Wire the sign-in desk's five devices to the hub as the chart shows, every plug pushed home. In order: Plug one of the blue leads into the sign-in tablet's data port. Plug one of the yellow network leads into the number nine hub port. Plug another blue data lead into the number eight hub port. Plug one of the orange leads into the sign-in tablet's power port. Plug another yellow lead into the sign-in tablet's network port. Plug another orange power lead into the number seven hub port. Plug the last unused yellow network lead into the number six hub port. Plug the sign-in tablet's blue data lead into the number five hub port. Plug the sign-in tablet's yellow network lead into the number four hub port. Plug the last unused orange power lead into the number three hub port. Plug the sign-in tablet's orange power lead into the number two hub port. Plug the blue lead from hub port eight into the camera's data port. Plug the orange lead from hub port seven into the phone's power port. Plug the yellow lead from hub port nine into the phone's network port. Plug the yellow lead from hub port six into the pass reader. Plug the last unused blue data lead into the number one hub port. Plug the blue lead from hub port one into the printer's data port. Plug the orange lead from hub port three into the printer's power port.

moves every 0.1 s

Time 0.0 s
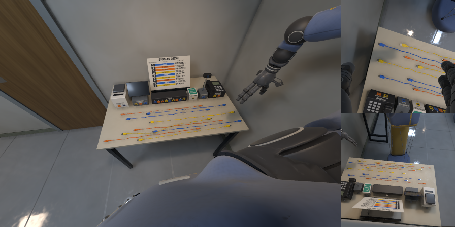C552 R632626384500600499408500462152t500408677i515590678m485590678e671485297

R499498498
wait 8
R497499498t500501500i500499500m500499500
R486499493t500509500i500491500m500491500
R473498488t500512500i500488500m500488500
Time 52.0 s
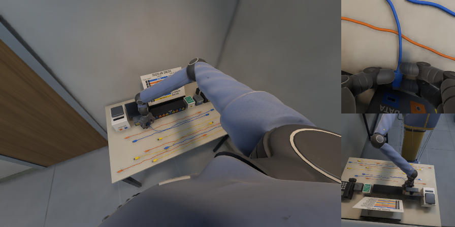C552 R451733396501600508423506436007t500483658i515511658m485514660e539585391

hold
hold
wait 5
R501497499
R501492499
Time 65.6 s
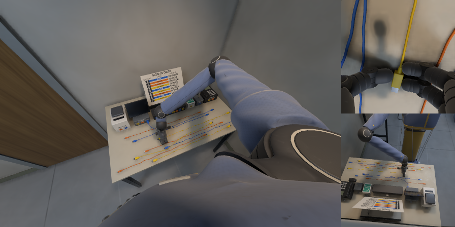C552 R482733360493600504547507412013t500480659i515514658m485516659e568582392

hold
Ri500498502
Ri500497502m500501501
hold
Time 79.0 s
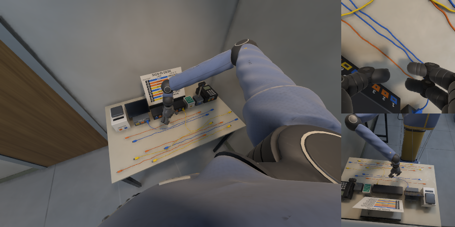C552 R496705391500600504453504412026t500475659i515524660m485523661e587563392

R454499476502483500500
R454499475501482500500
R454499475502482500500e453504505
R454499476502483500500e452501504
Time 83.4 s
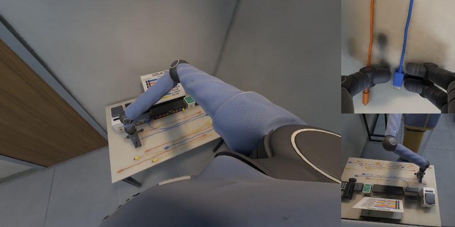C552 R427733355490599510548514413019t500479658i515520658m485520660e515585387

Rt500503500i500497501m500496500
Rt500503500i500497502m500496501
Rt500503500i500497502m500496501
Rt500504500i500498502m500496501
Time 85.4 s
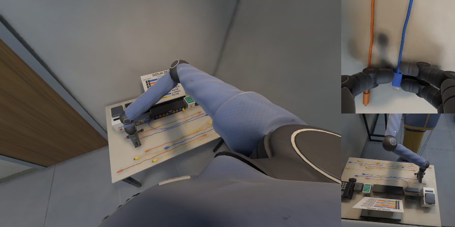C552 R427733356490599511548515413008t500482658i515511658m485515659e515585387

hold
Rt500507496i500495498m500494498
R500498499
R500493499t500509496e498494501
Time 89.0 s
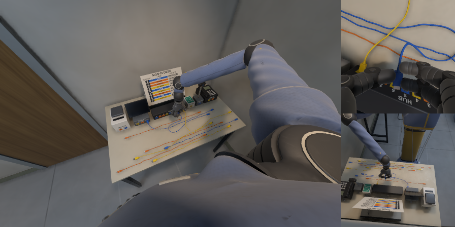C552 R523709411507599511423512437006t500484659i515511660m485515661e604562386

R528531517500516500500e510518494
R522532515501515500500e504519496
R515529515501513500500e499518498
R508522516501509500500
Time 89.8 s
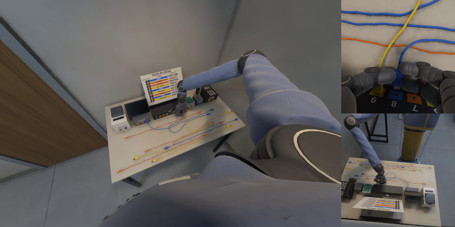C553 R531726425509599509411512457006t500484659i515511660m485515661e602573385

hold
hold
hold
hold
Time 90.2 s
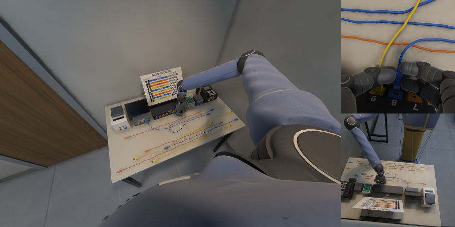C552 R531727426509599509411512457006t500484659i515511660m485515661e602573386

R498498501499501501500
R497498503498502501500
R497498504499502500500
R498498504
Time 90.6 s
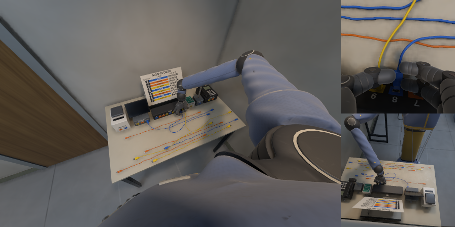C553 R530726427508599508410511459006t500484659i515511660m485515661e601573386

R498498503
R498498502
R498499502
R498499502
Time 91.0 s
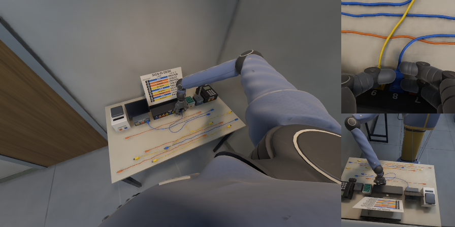C552 R529726429508599508410511459006t500484659i515511661m485515660e600573386

hold
hold
R498499503
R497499504
R496499505
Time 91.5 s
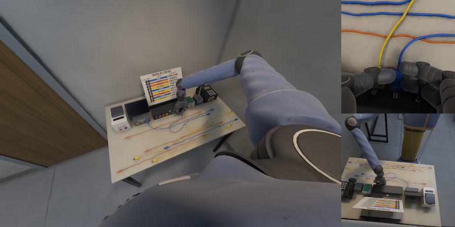C552 R529726430508599508410511459006t500484659i515511661m485515660e599574387

R495499507
R495498510
R495499510
R496499507
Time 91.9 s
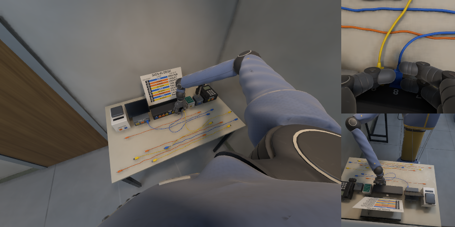C552 R528726431508599507410511458006t500484659i515511661m485515660e598574388

hold
R498499502e497499501
R499499498e500499500
R500499498e500499500
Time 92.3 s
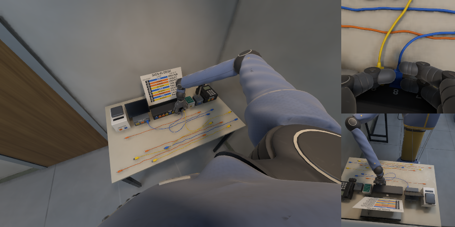C552 R528726431508599508410511458006t500484659i515511661m485515660e598573387

hold
R499499498
hold
Rt500514491i500488493m500487494
Rt500505498i500496498m500495499
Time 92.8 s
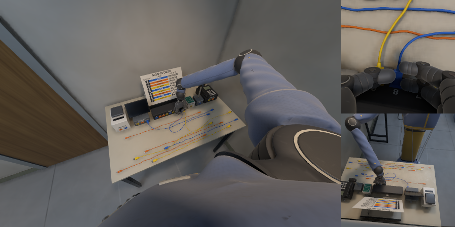C552 R528726431508599508410511458006t500484659i515511661m485515660e599573387

Rt500499500i500501500m500501500
Rt500498500i500502500m500502500
Rt500496500i500504500m500504500
Rt500495500i500505500m500505500
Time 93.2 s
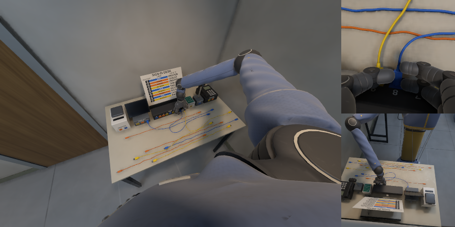C552 R528726430508599508410511458009t500483659i515512661m485516660e598573387

Rt500491500i500510499m500509500
Ri500508499m500509500
Rt500493500m500508500
Rt500495501
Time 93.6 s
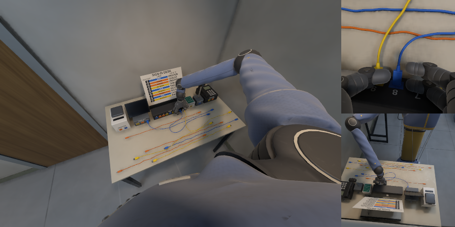C552 R528726430508599508410511459025t500476657i515521660m485525660e598573387

hold
R499499499m500501501
Rt500499503
R498499498m500499501
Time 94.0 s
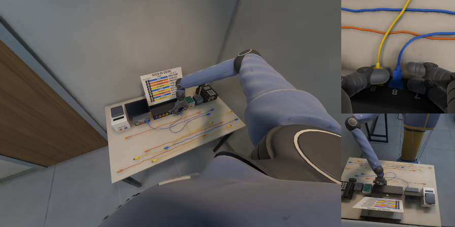C552 R528726430509599508410511459028t500474657i515522660m485527660e598573387

hold
Rt500500502m500498500
R499499499t500501501m500498500
R499496499
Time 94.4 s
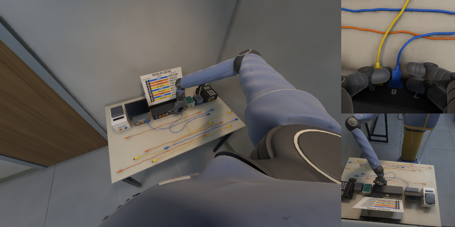C552 R528726430509599508410511459026t500475660i515522660m485525661e598573387

R500492498m500498500
R501485495t500501500
R502479491t500502499
R505474485m500497500
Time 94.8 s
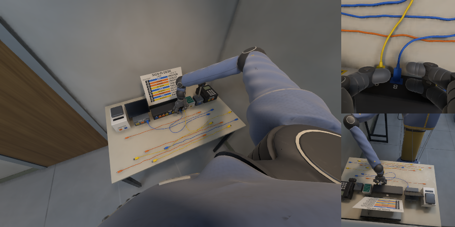C553 R529719428508599508410511459024t500476659i515522660m485524660e601570386

R507474480
R505483485
hold
R500499499
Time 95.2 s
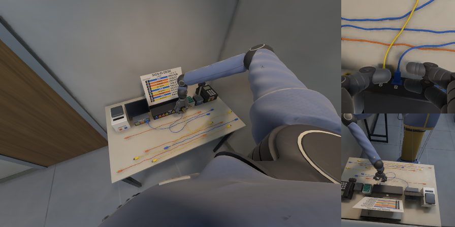C552 R530714424508599508410511459022t500477659i515522660m485521660e607566385

hold
R499498497t500498500i500502500m500502500
R494493488500499500500
R488488478500497500500e499495501
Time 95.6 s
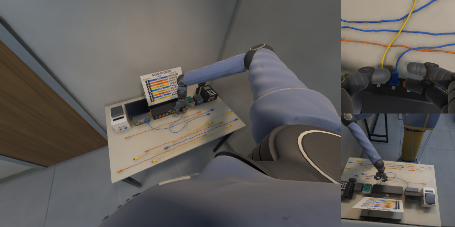C553 R529712420508599508410511458025t500475659i515523660m485523660e607566384

R480486469500492501500e497493502
R474485464500487501500
R468486464500484500500
R462489465499482500500
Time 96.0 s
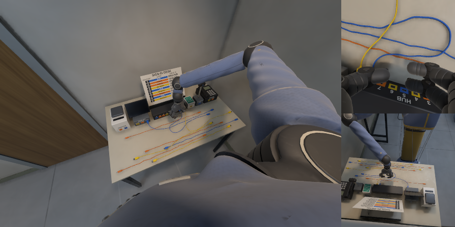C552 R517707406505599510420510440026t500475659i515524661m485523661e604563386

R458493468499482501500e472499510
R455495472499482501500
R452496475499482501500
R451498477499483501500
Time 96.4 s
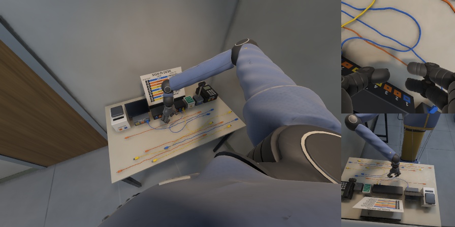C552 R497705394501600509439508421026t500475659i515524661m485523661e590563391

R451499478499483500500e459505509
R451499478499482500500e456503508
R451499478499482501500e458504506
R452500478499483501500e459503505
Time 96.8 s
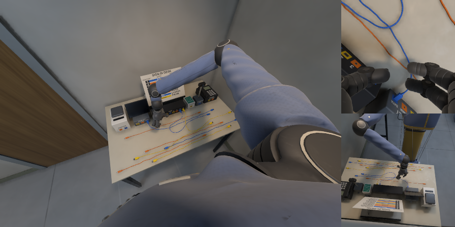C552 R476706385499600508463507407026t500475659i515524661m485523661e571565395

R452499479499483501500
R451499479499482501500
R451499478499482501500
R451499478499482501500e455501499
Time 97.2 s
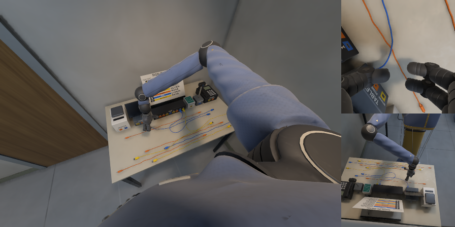C552 R455706376496600505489505401026t500475659i515524661m485523661e551567395

R450499478499482500500
R450500479500483500500
R451502479499483501500
R452505482499483501500e455506491
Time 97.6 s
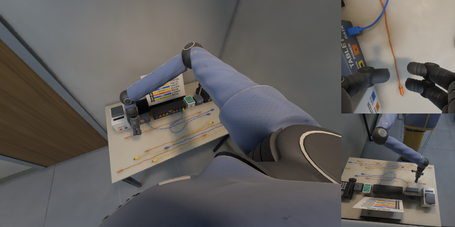C552 R434707368495600502516503401026t500475659i515524661m485523661e530567393

R453510485500483500500e454506489
R455514487500484500500e455509487
R462517490499485501500
R468518493500487501500
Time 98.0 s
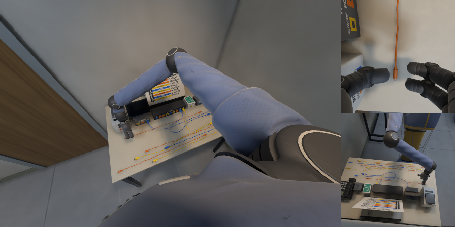C552 R416714364495600500539502408026t500475659i515524661m485523661e511571388

R475517496500490501500
R480514497500492501500
R489507498500495500500
R497502499
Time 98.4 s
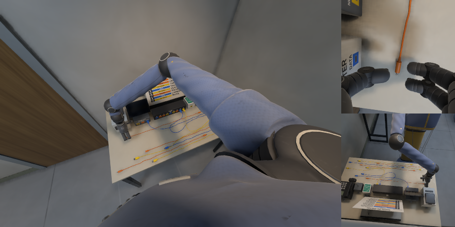C552 R409720363495600499548501412026t500475659i515524661m485523661e502575384

hold
hold
R502509498501500501500
R503520499502500501500
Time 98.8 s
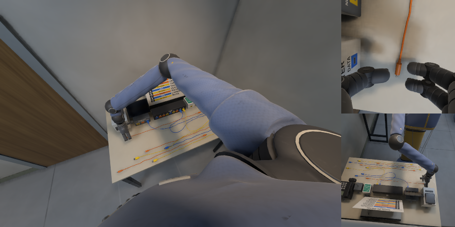C552 R410723363494600500548502412026t500475659i515524661m485523661e503576384

R503523499502501501500
R501520500503501501500
R501518499502500501500e497511496
R500514498501500501500
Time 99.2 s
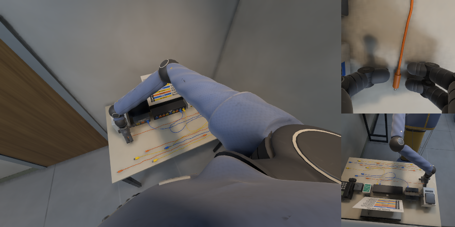C552 R411732363493600502547505412026t500475659i515524661m485523661e502582382

R500509499501500501500
R500506499
hold
hold
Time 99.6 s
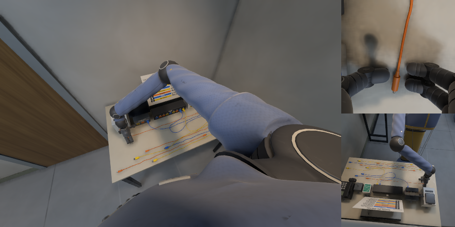C552 R410733363493600502547505412025t500475659i515523658m485523660e501584382

hold
Rt500506499i500497502m500496500
R499504500t500506500
Rt500505500m500496501
Rt500503500i500498502m500496501
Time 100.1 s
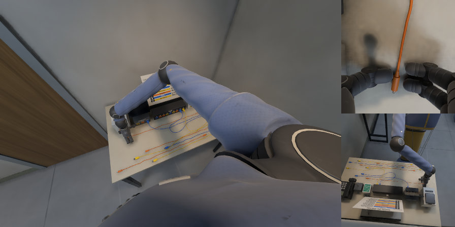C552 R410733363493600502547505412017t500480659i515520658m485519659e501584382

Rt500503500i500498502m500496501
Ri500498502m500496501
Rt500503500i500498502m500496501
Rt500503500i500498502m500496500
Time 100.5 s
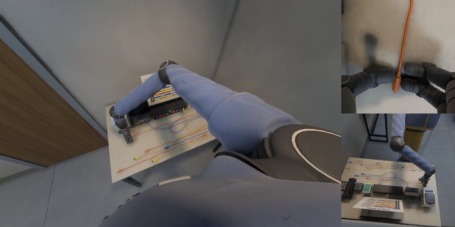C552 R410733363493600502547505412010t500483658i515518658m485514659e501584382

Rt500503500i500498502m500496500
Rt500498500i500501502m500501500
Rt500505497i500498500m500496498
Rt500511493i500493498m500491495
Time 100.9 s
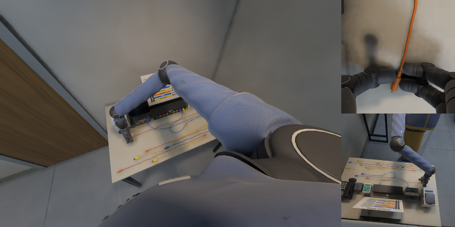C552 R410733363493600503547506412007t500485658i515516657m485512659e501584382

Rt500516490i500489496m500487493
Rm500487494
Rt500513492i500491497
Rt500513492
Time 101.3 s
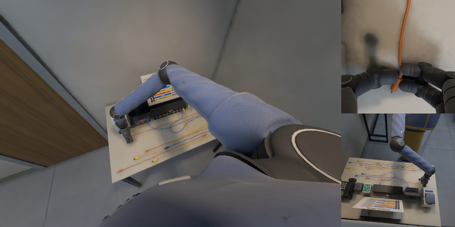C552 R410734363493600503547506412001t500488656i515512656m485512658e502584382

Rt500514492m500486494
Ri500492497
hold
hold
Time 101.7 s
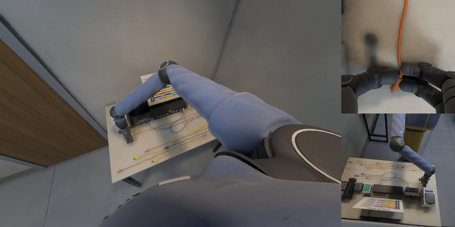C552 R410734363492600503547506412001t500489657i515512657m485512658e502584382

hold
hold
R500503500
hold
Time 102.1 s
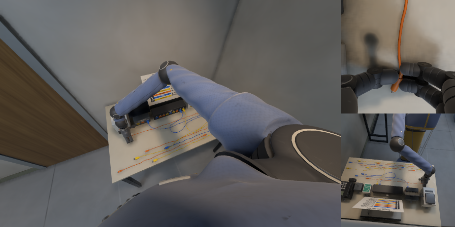C552 R410734363493600503547506412001t500489657i515512657m485512658e502584382

R500500500
R500497500
R500490500
R500482499t500514491i500491495m500484493
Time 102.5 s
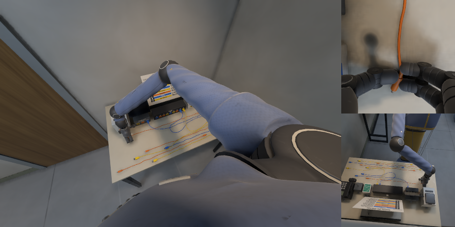C552 R410732363493600503547506412000t500489657i515512658m485512659e502583382

R500476498
R500473498
R500478498
R499489500
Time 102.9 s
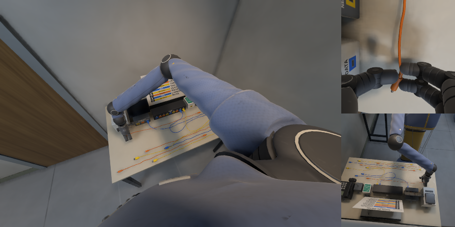C552 R410722363492600503547507412000t500489657i515512658m485512659e504577385

hold
hold
hold
R501507497
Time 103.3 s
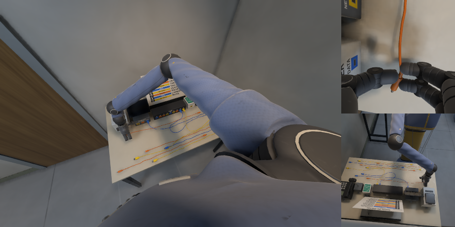C552 R410722363492600503547506412000t500489657i515512658m485512659e504576384

R501516495
R501520495e495514495
R501520497e495513495
R500516497
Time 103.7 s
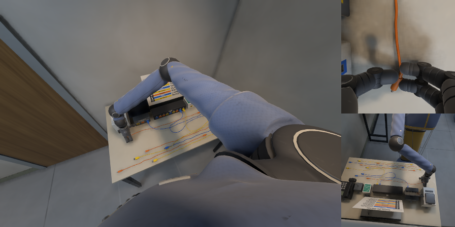C552 R411730362493600503547506412000t500489657i515512658m485512659e503581383

R500509498
R500503499
R500500499
hold
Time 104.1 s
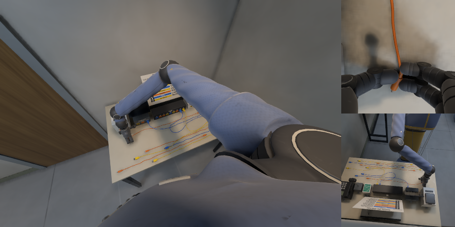C552 R411733362492600503547506412000t500489657i515511658m485512659e503583382

hold
Rt500515490i500490494
Rt500511492i500493496m500488494
Rt500500498i500502499m500499498
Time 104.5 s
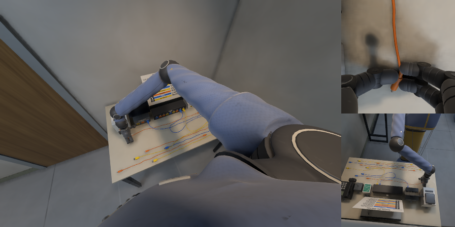C552 R411733362492600503547506412001t500489657i515511658m485512659e503583382

Rt500489503i500510502m500509501
Rt500487502i500511502m500512501
Rt500487501i500511502m500512501
Rt500494500i500509502m500506501
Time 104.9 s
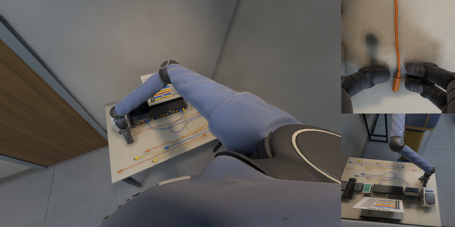C552 R411733362492600503547506412026t500475659i515522659m485524660e503583382

Rt500499500m500501500
Rt500501500i500505502
R500496498
R500490498
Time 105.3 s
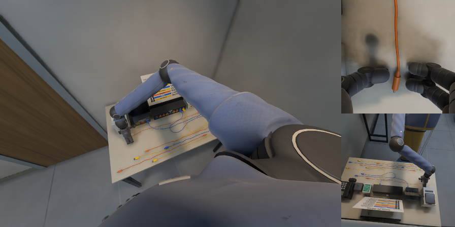C552 R411732362493600503547506412028t500475659i515526660m485524660e503583382

R499482499i500501500
R499476499i500497499
R500474499
R500476499
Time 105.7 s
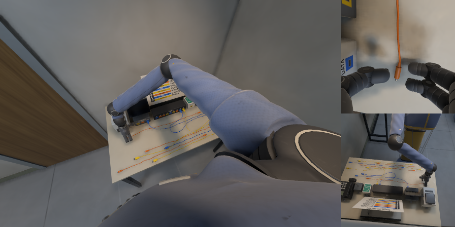C552 R411722362492600503547506412027t500475659i515525660m485524660e504577384

R500483499
Ri500499500
hold
R499499499
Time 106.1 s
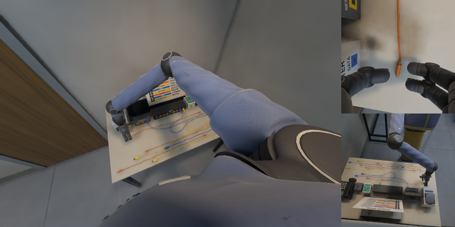C552 R411719362492600503547506412026t500475659i515524660m485524660e505575385

R499499499
R499506499
R499517498e493511495
R498523498500501499500
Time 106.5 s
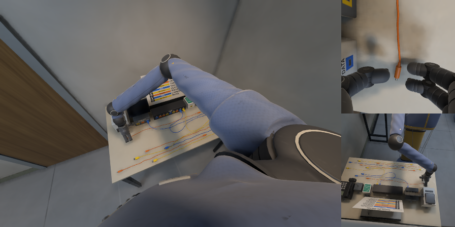C552 R411724362493600503547506412026t500475659i515524660m485524660e503577384

R498522499
R499519499
R500516499
R500512499
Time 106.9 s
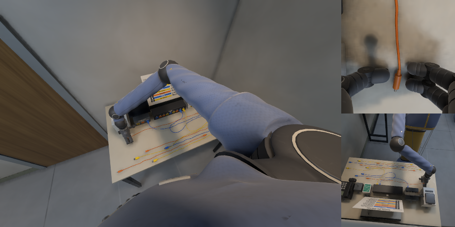C552 R411733362494600503547505412026t500475659i515523659m485524660e502583382

R500507499
R500505499
Ri500501502
R499504500501501500500
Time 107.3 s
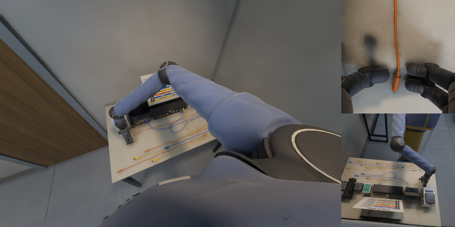C552 R410733362494600502547505412025t500475659i515522658m485523659e501584382

Ri500502504
Rm500501502
Ri500502504
R500503499i500503505m500501502
R500503500
R500503500
hold
Ri500503504m500501501
hold
Rt500502500i500501504m500499501
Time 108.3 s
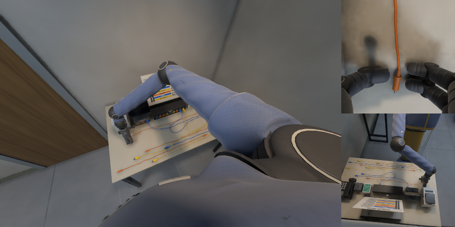C552 R410733362494600503546505411025t500475659i515523659m485523660e501584382

Rt500505500i500496502m500495500
Rt500505500i500496501
Rt500504500i500496501m500495500
Rt500503500i500496501m500495500
